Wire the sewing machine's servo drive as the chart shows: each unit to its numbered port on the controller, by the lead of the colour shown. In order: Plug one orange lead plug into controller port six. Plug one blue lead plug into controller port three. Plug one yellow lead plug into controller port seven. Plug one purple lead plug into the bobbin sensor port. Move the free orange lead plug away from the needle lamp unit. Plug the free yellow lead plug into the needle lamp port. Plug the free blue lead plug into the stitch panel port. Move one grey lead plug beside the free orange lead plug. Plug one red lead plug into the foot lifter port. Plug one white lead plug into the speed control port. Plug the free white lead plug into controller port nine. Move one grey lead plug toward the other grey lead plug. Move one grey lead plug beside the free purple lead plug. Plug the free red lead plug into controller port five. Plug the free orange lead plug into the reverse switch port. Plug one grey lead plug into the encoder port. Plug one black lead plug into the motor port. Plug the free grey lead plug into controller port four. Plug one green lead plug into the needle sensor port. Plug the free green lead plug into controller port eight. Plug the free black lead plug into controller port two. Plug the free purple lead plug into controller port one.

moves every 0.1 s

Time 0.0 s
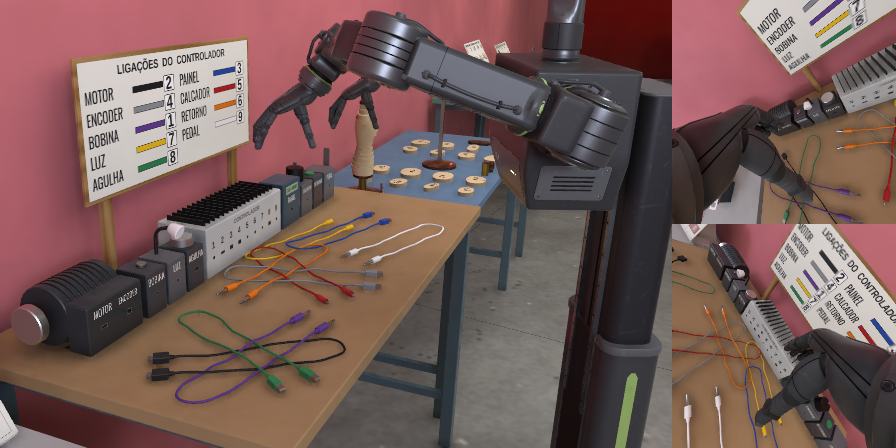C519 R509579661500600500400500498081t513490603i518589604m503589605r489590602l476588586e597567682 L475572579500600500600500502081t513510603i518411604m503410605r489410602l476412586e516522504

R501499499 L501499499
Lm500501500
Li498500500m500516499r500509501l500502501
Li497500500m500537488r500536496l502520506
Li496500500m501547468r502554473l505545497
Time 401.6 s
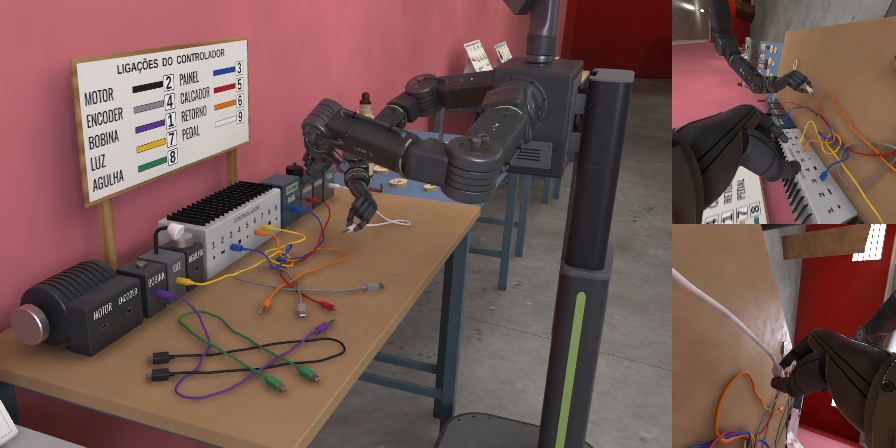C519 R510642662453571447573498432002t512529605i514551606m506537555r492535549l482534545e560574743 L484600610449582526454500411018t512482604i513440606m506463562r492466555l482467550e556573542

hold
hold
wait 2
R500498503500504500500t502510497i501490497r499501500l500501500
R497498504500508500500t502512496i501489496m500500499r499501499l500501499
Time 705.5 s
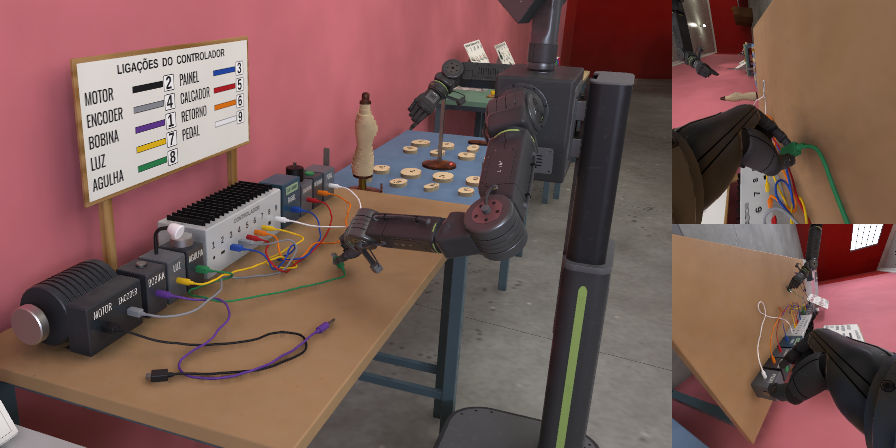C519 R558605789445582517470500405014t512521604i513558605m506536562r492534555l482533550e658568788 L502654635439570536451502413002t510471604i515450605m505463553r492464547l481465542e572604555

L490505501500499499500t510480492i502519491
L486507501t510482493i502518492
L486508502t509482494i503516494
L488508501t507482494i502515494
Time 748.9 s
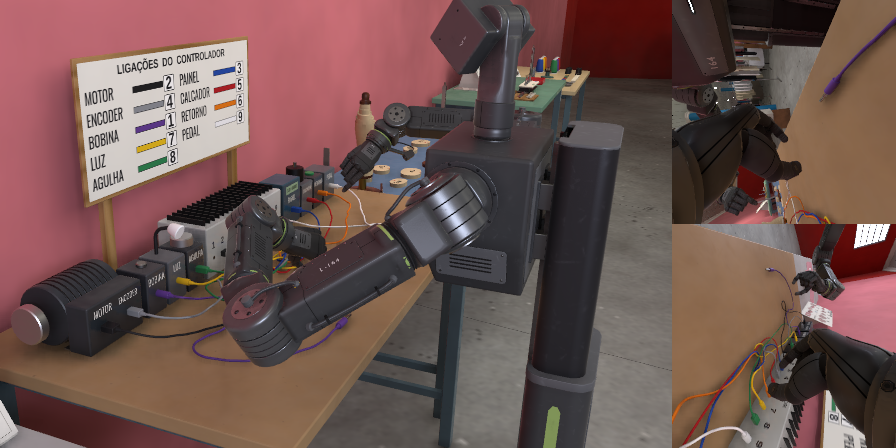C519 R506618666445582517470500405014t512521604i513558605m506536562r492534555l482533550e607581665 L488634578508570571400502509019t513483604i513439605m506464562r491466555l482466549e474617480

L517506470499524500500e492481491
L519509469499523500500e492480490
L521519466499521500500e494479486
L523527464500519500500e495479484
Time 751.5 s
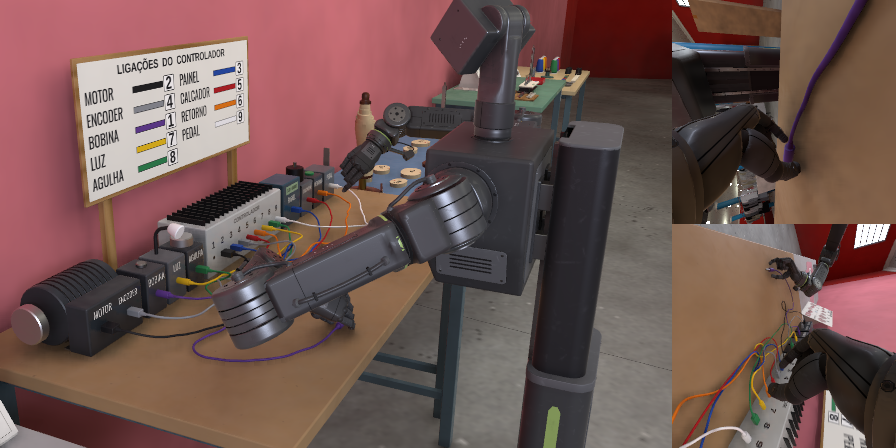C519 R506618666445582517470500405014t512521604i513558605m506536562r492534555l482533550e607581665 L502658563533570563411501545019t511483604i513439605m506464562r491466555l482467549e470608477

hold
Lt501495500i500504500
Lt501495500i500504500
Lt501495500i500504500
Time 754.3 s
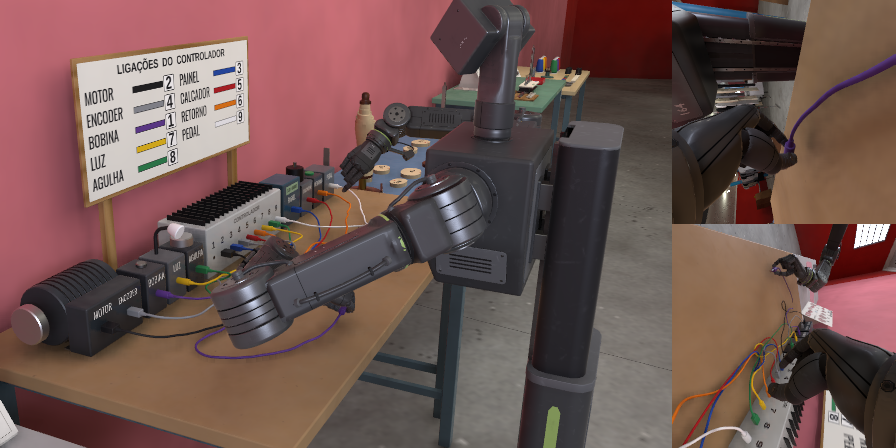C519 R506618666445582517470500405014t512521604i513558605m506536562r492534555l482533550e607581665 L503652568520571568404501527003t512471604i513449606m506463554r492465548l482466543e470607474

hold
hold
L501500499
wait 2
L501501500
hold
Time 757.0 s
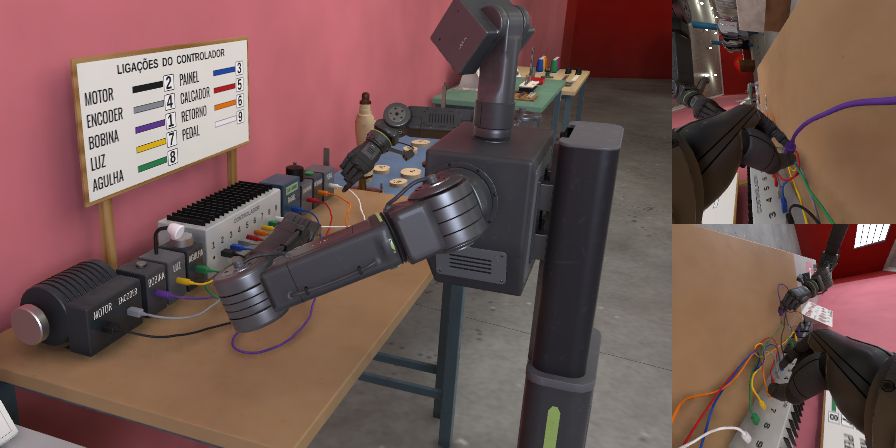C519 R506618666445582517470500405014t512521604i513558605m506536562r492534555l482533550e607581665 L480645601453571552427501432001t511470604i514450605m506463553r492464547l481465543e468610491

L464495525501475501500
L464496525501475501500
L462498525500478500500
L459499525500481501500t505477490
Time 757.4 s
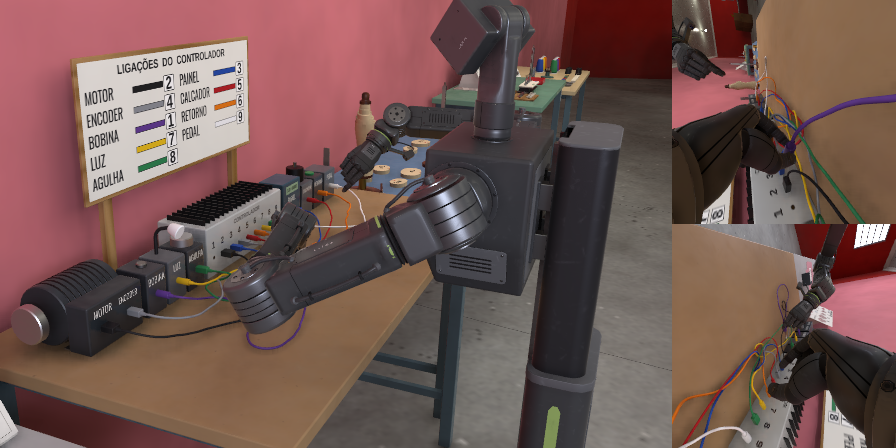C519 R506618666445582517470500405014t512521604i513558605m506536562r492534555l482533550e607581665 L466644610440571536450502413001t511470604i514450605m506463553r492464547l481465543e471615500

L454503524500486501500
L453506522500490501500
L459506517501494501500
L469504511501496501500
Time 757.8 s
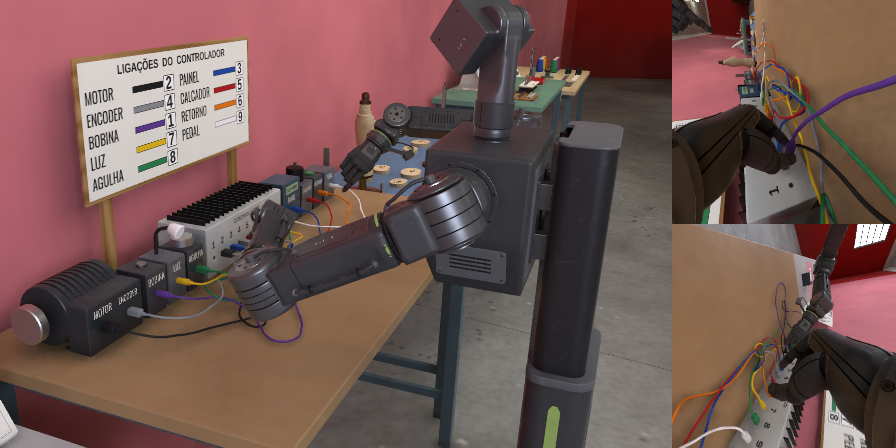C519 R506618666445582517470500405014t512521604i513558605m506536562r492534555l482533550e607581665 L453646617436571529460501409001t511470604i514450605m506463553r492464547l481465543e471614509

L481502506
L490501503t505478491
L496500501t505484494i502515494
L498500500t505490497i501509497r500500499
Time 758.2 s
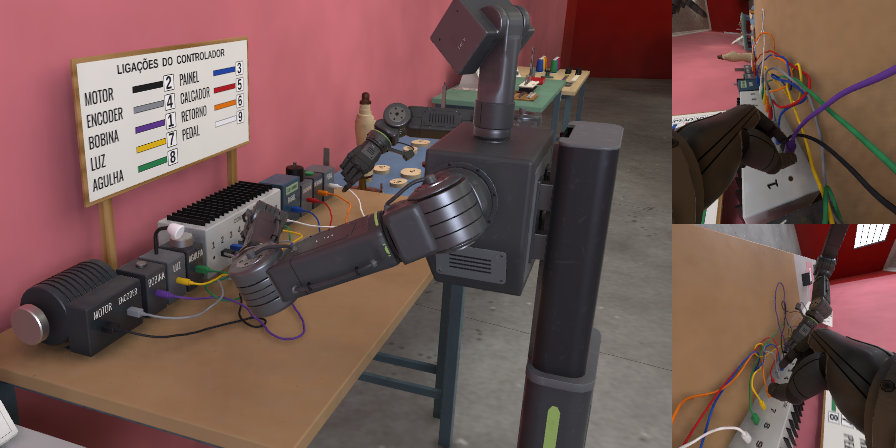C519 R506618666445582517470500405014t512521604i513558605m506536562r492534555l482533550e607582665 L448646619435571528461502408002t512471604i514450605m506463553r492464547l481465543e471613511

hold
Lt502489497
hold
hold
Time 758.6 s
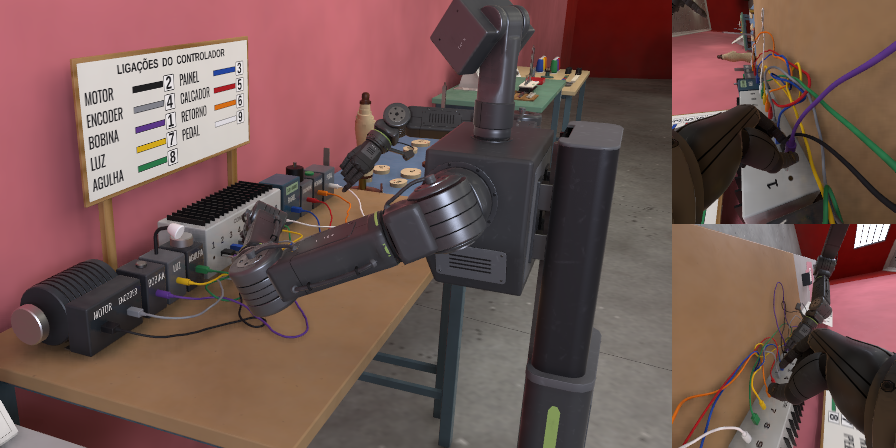C519 R506618666445582517470500405014t512521604i513558605m506536562r492534555l482533550e607582665 L447647619435571528461501408002t515471605i514449606m506463553r492464547l481465543e471613511

hold
hold
L500498498
Lt500489496i501510497
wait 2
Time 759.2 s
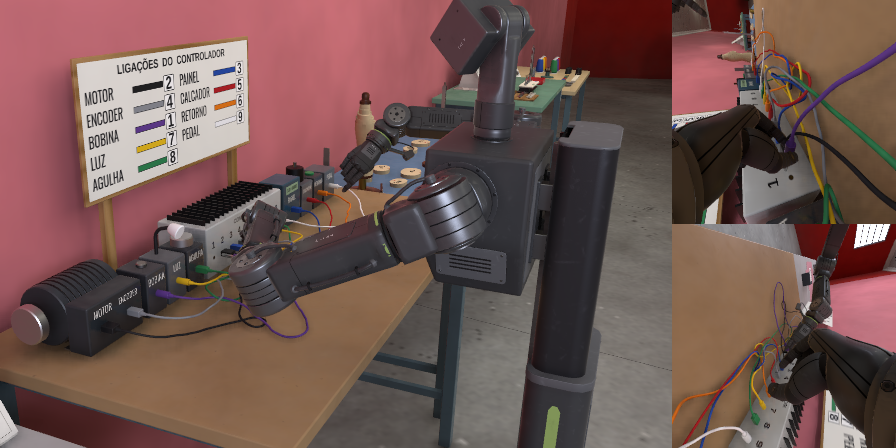C519 R506618666445582517470500405014t512521604i513558605m506536562r492534555l482533550e607582665 L447646619435571528461501408002t514471605i513449606m506463553r492464547l481465543e471613511

hold
L493502497499503497500
L486504495498506496500
L486504495498506496500t500490497i502511496
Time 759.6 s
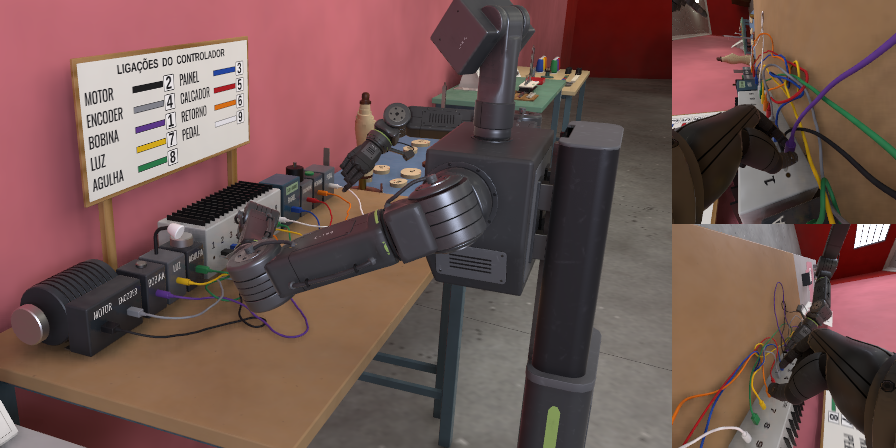C519 R506618666445582517470500405014t512521604i513558605m506536562r492534555l482533550e607582665 L445647618437572529459501409002t514470604i513449606m506463553r492464547l481465543e470611511

L491502496499504497500
L497500497
hold
hold
L500499499
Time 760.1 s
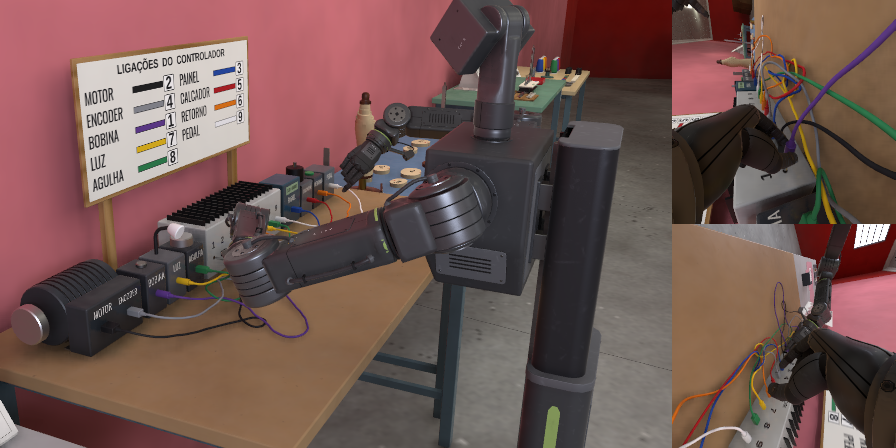C519 R506618666445582517470500405014t512521604i513558605m506536562r492534555l482533550e607582665 L443648617440574531456501410002t513471605i513449605m506463553r492464547l481465543e469609511

L500499499
hold
Lt499489496
L501499498
L500499497
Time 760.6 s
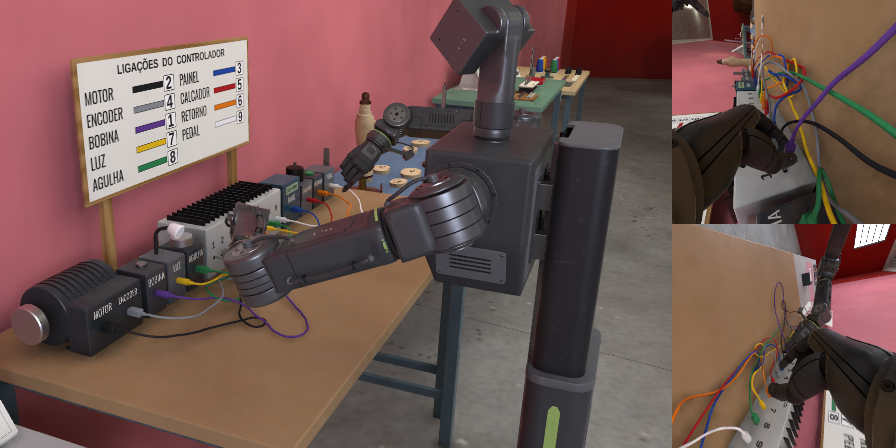C519 R506618666445582517470500405014t512521604i513558605m506536562r492534555l482533550e607582665 L443648618440574531456501410002t512471604i513449605m506463553r492464547l481465543e469609511

L498500497
L496499498
L495499499
L495499501
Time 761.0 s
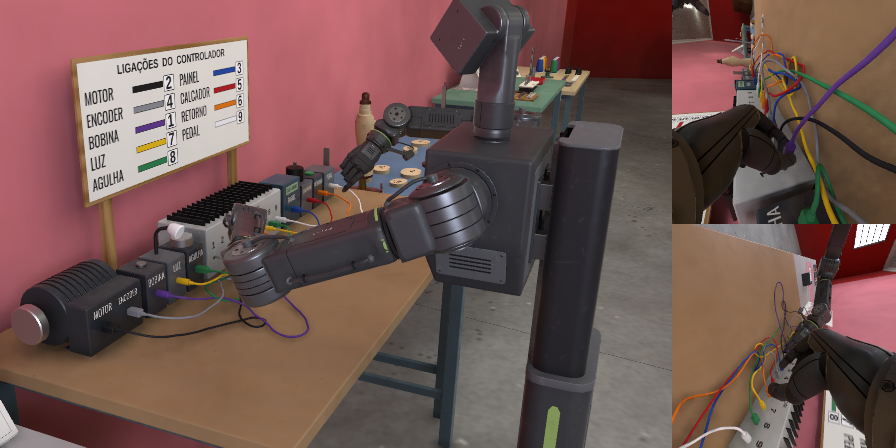C519 R506618666445582517470500405014t512521604i513558605m506536562r492534555l482533550e607582665 L442648617440574531456502410002t511471604i513449605m506463553r492464547l481465543e469608511

L496499501
Lt503489497
hold
hold
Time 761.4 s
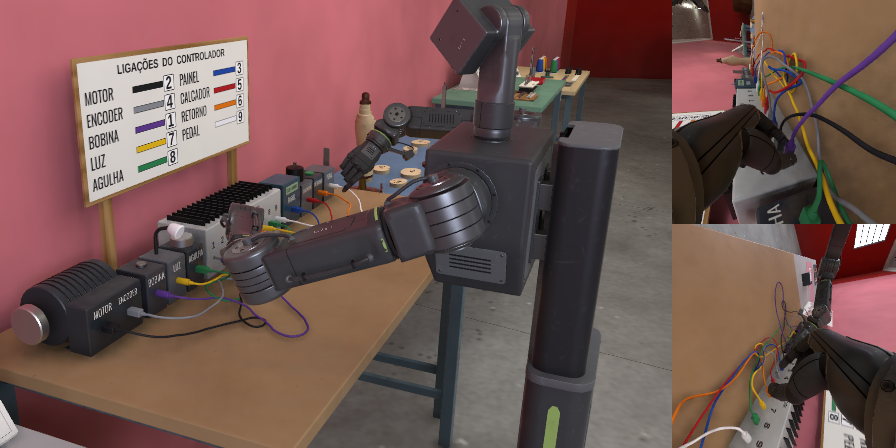C519 R506618666445582517470500405014t512521604i513558605m506536562r492534555l482533550e607582665 L441648618440574531456501410002t512471604i513449605m506463553r492464547l481465543e469608512

hold
L501499501t502485494i502514495
L500499503t502484494i502515495
L498499504
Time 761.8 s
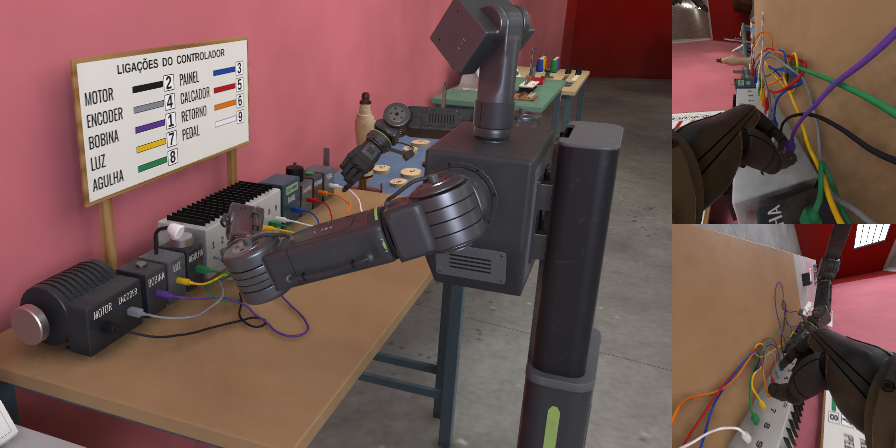C519 R506618666445582517470500405014t512521604i513558605m506536562r492534555l482533550e607582665 L441648618440574531456501410002t512471604i513449605m506463553r492464547l481465543e469608512

L496499503i503516494
L494499502
L492499502
L491499503t501483493i503518493
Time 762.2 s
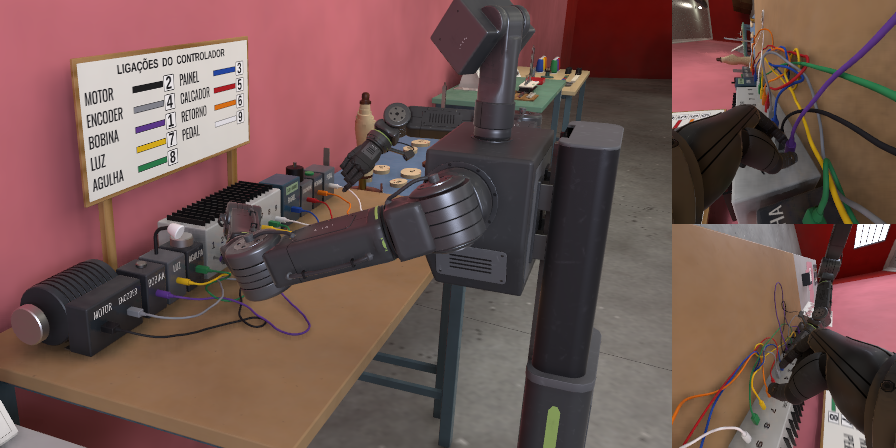C519 R506618666445582517470500405014t512521604i513558605m506536562r492534555l482533550e607582665 L439648620440574531456501410002t514470604i514449606m506463553r492464547l481465543e470607514

L490500503t501480492i503521491
L491500503t501477490i503524489
L491499503t501474488i503527486
L489499503t501471486i505529484
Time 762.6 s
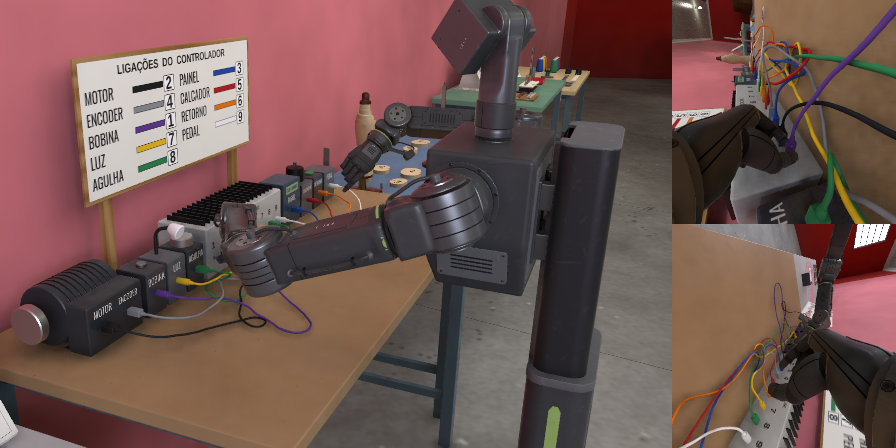C519 R507618666445582517470500405014t512521604i513558605m506536562r492534555l482533550e607581665 L437648621441574531455501411001t515470604i514450606m506463553r492464547l481465543e470607516

L488499504t501469483i506531482
L490500503t501468483
hold
Lt500468483
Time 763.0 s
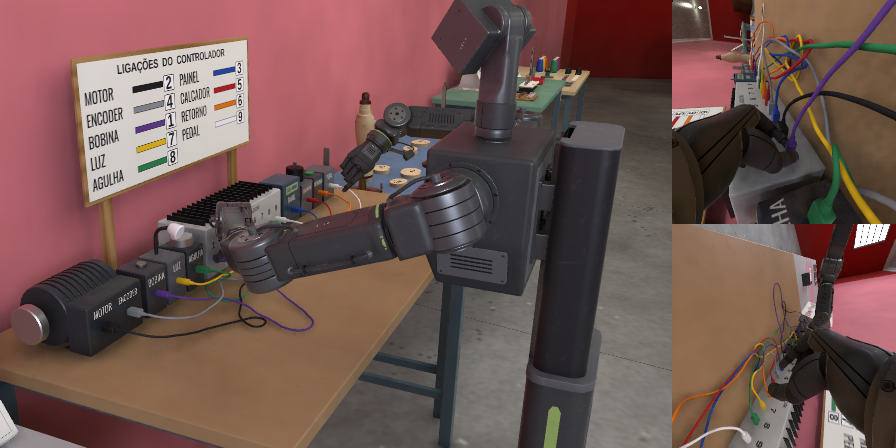C519 R506618666445582517470500405014t512521604i513558605m506536562r492534555l482533550e607581665 L435648622441574531455501411001t516470604i514451605m506463553r492464547l481465543e470606518

hold
hold
L499499498
L502499497e498497497
L502500497
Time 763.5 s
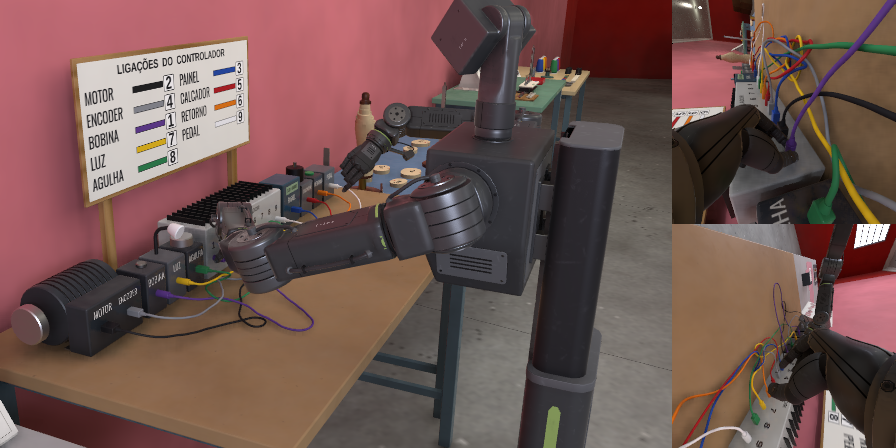C519 R506618666445582517470500405014t512521604i513558605m506536562r492534555l482533550e607581665 L435648621441574531456502410001t515470604i513450605m506463553r492464547l481465543e470606517

L502499497
hold
hold
Lt499475488i505525488m500499499
Lt497483493i503517493
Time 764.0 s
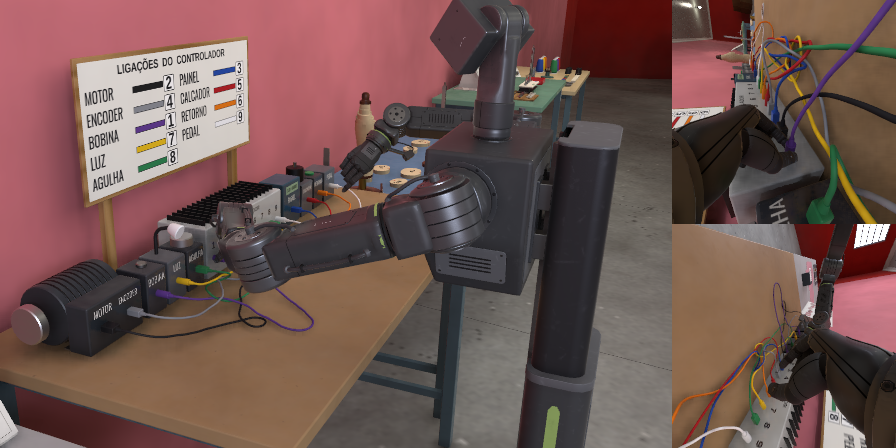C519 R506618666445582517470500405014t512521604i513558605m506536562r492534555l482533550e607581665 L435648621440574531456501410001t514470604i513450605m506462553r492464547l481465543e469605517

Lt497485494i503515494
L501499499i503516494
Lt499492497i501509497
Lt501500500i499500500
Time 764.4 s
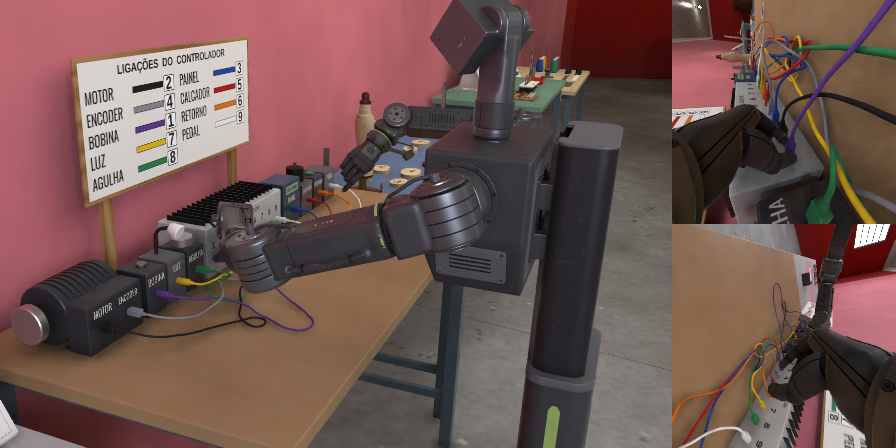C519 R506618666445582517470500405014t512521604i513558605m506536562r492534555l482533550e607581665 L435648621440574531456502410002t513471604i514449606m506462552r492464547l481465543e469605517

Lt500501500i499499500
Lt500501500i500499500
Lt500501500i500498500
Lt500502500i500498500
Lt500509500i500492500m500500503r500501503l500501503
Lt500508500i500494500m500501504
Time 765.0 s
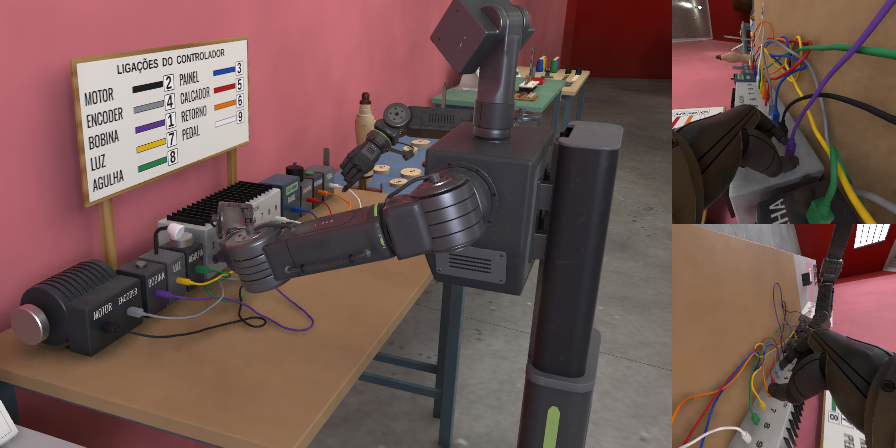C519 R506618666445582517470500405014t512521604i513558605m506536562r492534555l482533550e607581665 L435648621440574531456501410012t513477605i513444606m506462554r492465548l481466544e470605517

Lm499502507r500502506l501502505
Lt500501500m499501506r500501503l501500503
Li500496500m500501504l500500502
Li499496500m500500503r500500502l500500501
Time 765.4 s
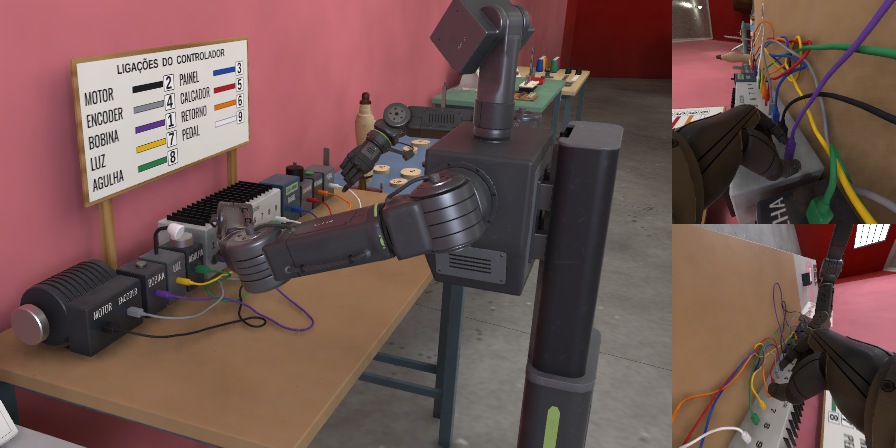C519 R506618666445582517470500405014t512521604i513558605m506536562r492534555l482533550e607581665 L435648621440574531456502410014t513480605i513443605m505464560r492466552l482466548e470605517

L503497499i499495500l500500501
L504493498m500500502l500500501
L509485496i499495500r500500502l500500501
L516477492i500497500
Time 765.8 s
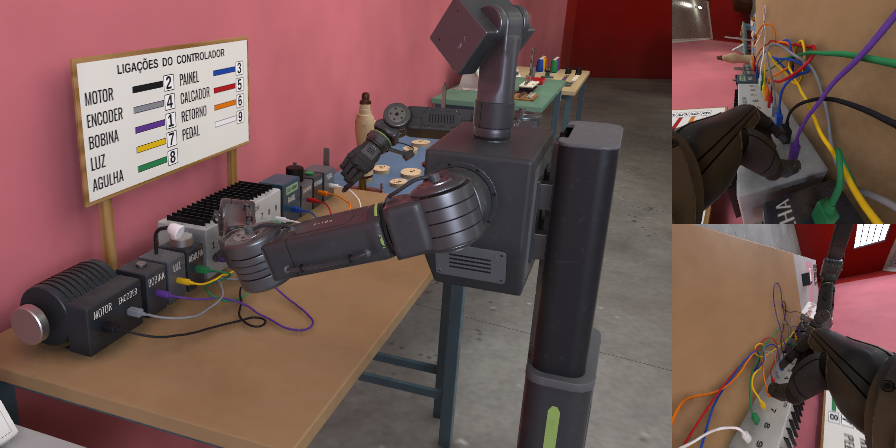C519 R506618666445582517470500405014t512521604i513558605m506536562r492534555l482533550e607581665 L436646621440574531456501410016t513480605i512440605m505464562r492466554l482466549e469605516

L526468487i500499500l501501501
L536463482i500502500
L545459479
L550459477i500502500
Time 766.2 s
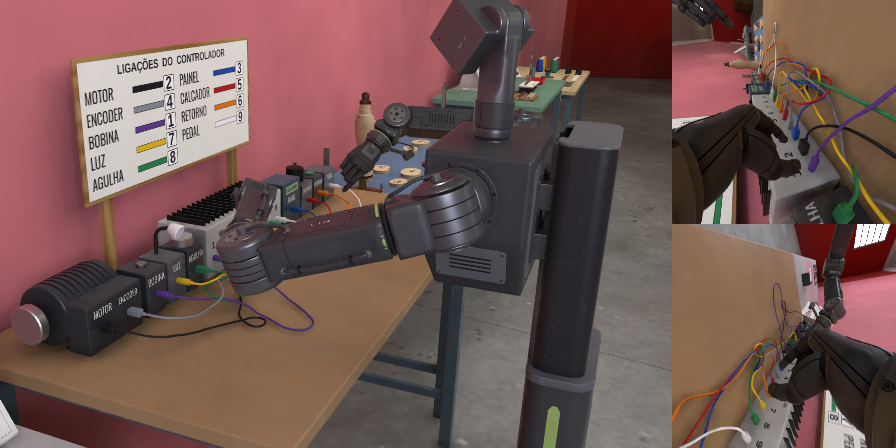C519 R506618666445582517470500405014t512521604i513558605m506536562r492534555l482533550e607581665 L449633616440574531456502410016t513480605i512440605m506464562r492466555l482467550e467603509

L553460476
L554462475
L550466477
L541473481
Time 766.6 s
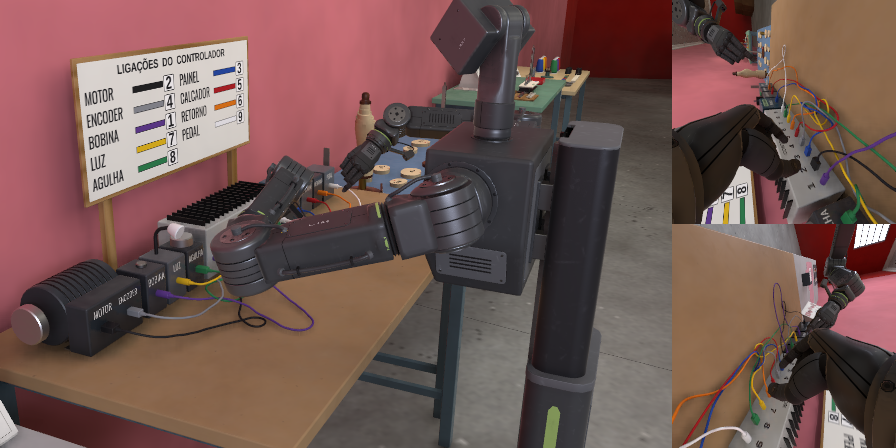C519 R506618666445582517470500405014t512521604i513558605m506536562r492534555l482533550e607581665 L465621608440574531456502410016t513480605i512440605m506464562r492466555l482467550e465600503

L529481486
L516490492
hold
hold
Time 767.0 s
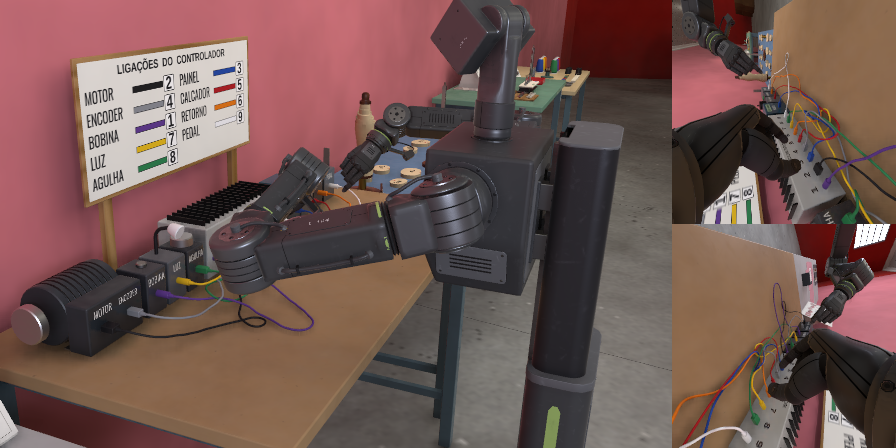C519 R506618666445582517470500405014t512521604i513558605m506536562r492534555l482533550e607581665 L471618606440574531456502410016t513480605i512440605m506464562r492466555l482467550e465599502

hold
hold
hold
hold
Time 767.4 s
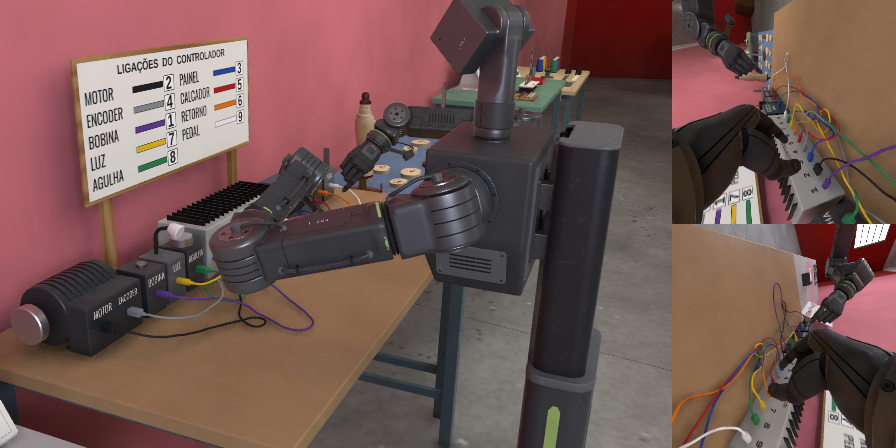C519 R506618666445582517470500405014t512521604i513558605m506536562r492534555l482533550e607581665 L471618606440574531456501410016t513480605i512440605m506464562r492466555l482467550e465599503

hold
hold
hold
hold
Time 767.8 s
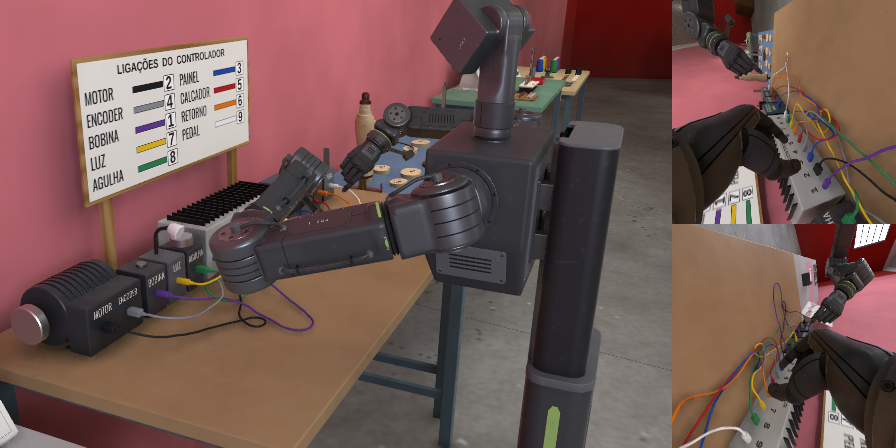C519 R506618666445582517470500405014t512521604i513558605m506536562r492534555l482533550e607581665 L471618606440574531456501410016t513480605i512440605m506464562r492466555l482467550e465599503

done
